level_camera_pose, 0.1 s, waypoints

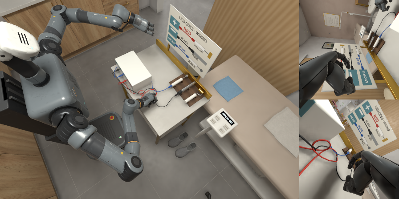R 23 963 400, 44 90 -1, 62 -30 73, 10, tips 17 28 107, 26 65 109, 6 44 75, -13 40 66. L 10 708 799, 62 67 40, -68 20 71, 14, tips 18 -25 107, 26 -67 109, 6 -43 75, -13 -40 67. Base. Camera 1827, 0 92 40, 100 0 0
R506741350544590499562470573010t500500500i500500500m500500500r500500500 L502677450562567540432520571014t500500500i500500500m500500500r500500500 B500500500

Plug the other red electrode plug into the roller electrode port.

R498742347538592496577470556011t499500501r500500499 L502677450562567540432521571014i501500500m500500499 B500500501
